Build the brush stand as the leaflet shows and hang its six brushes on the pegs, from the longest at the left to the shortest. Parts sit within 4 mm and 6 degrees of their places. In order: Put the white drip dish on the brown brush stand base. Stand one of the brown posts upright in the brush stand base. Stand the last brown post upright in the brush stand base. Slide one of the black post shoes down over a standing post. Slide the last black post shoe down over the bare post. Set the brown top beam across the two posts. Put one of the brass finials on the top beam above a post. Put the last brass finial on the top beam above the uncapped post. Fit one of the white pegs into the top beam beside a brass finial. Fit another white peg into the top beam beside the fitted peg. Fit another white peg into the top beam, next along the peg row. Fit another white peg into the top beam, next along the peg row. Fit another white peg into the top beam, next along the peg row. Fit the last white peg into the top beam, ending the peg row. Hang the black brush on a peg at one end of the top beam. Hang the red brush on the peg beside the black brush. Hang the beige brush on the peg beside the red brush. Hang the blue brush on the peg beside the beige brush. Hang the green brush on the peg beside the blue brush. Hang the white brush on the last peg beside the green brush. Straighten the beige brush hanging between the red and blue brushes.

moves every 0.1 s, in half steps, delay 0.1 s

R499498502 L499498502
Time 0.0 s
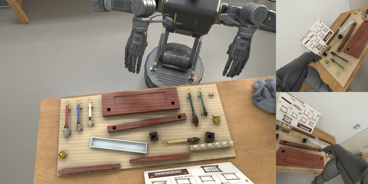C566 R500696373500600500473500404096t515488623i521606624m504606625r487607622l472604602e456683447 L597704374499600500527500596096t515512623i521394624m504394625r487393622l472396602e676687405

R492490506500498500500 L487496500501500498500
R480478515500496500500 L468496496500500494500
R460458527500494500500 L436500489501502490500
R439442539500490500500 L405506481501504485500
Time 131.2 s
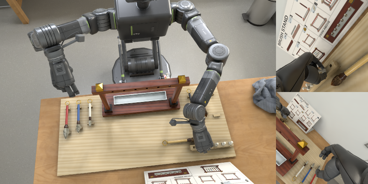C566 R433692341500600500527500404040t515519624i524575625m506574625r490540566l479539559e387698404 L573761293535594497490507599003t515466625i516440626m507456574r490460566l479461559e591714389

L501496503t502487496i502512496l501500497
L501490503m500500497
L501482503t501491497i501508497m500500497r500500497l501499497
L501472503t501495499i501505499m500500497
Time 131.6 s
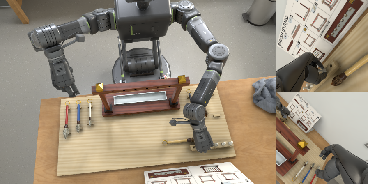C566 R433693341500600500527500404040t515519624i524575625m506574625r490540566l479539559e387698404 L573760293535594497491507599001t515464624i516441625m507456571r491460563l480461557e591714389

L501460503m500500497r500500497l500500498
L501450503502504501500m500500497r499499498l500499498
L498434506505510497500m500500497e489466501
L497416509509518492500e487456502
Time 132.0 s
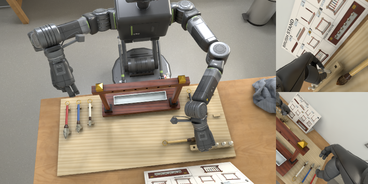C566 R433692341500600500527500404040t515519624i524575625m506574625r490540566l479539559e387698404 L573752293535594497492506600002t515465625i516441626m507456567r490460560l479460554e591711389

L493396515510528489500r500499499l500499500e488448504
L489384522513538485500e489448507
L482378530516546484500e490446511
L477380537516550482500e487444513
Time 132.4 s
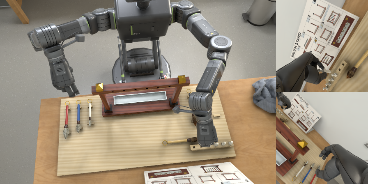C566 R433693341500600500527500404040t515519624i524575625m506574625r490540566l479539559e387697405 L571733295542591496513498599002t515465625i516441626m507456566r490459559l479459554e589701391

L472384546513556481500
L468392553511558480500
L463400559509560478500
L460406565508562477500t501493498i501506498l500500499
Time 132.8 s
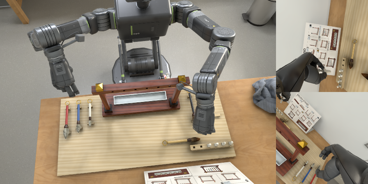C566 R433692341500600500527500404040t515519624i524575625m506574625r490540566l479539559e387697405 L566711304550586486547487587002t515465625i516441626m507456566r490459559l479459554e590691394

L458416570504564476500t501491497i501508497m500500499r500499499
L456424576499566477500t501490497i501509497m500500498r500499498l500500498e526468530
L455432580496566475500t501489496i501510496m500499498e530474531
L451440583494568475500t501488496i501511496r500499498e528478528
